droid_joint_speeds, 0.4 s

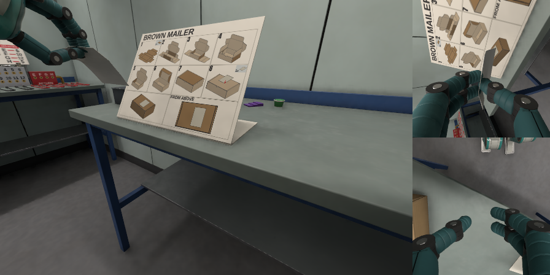R joints 94 81 -49 129 111 -100 -16, 359 -221 176, 0 2 -100, 1 100 2, 26, tips 0 -22 145, 12 21 147, -12 21 147. L joints 72 99 -56 138 28 -49 83, 537 269 189, 89 -15 -42, -42 6 -91, 0, tips 0 5 145, 12 -6 147, -12 -7 146. Torso joints 440. Base. Head 4 22. Camera 197 6 156, 92 6 -38, 6 -100 0

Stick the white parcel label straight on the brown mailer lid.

[0.00, 0.01, 0.00, 0.00, 0.00, 0.00, 0.00, 0.79, 0.000, 0.000, 0.000, 0.000, 0.000, 0.000, 0.000, 0.000, 0.000, 0.00, 0.00, 0.00, 0.01, 0.00, -0.01, 0.00, 1.00, 0.000, 0.000, 0.000, 0.000, 0.000, 0.000, 0.000, 0.000, 0.000, 0.000, -0.075, -0.172, -0.008, 0.00, 0.00]
